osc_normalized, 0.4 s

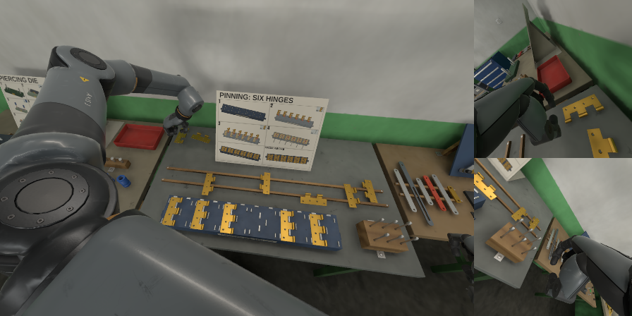R 401 -428 178, 6 -33 -94, 98 17 0, 6, tips 17 30 108, 25 62 109, 6 44 75, -13 41 66. L 525 527 73, 5 2 -100, 43 -90 0, 6, tips 17 -30 108, 25 -61 108, 6 -44 75, -13 -40 67. Base. Head 26 54. Camera 116 32 675, 53 26 -81, 44 -90 0

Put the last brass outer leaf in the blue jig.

[0.000, 0.000, 0.000, 0.000, 0.000, 0.000, 0.87, 0.000, 0.000, 0.000, 0.000, 0.000, 0.000, 0.000, 0.000, 0.000, 0.000, 0.000, 0.000, 0.126, 0.042, -0.171, 0.007, -0.011, 0.003, 0.88, 0.000, 0.000, 0.000, 0.000, 0.000, 0.000, 0.000, 0.000, 0.000, 0.000, 0.000, 0.000, 0.000, 0.000, 0.000, 0.000, 0.000]
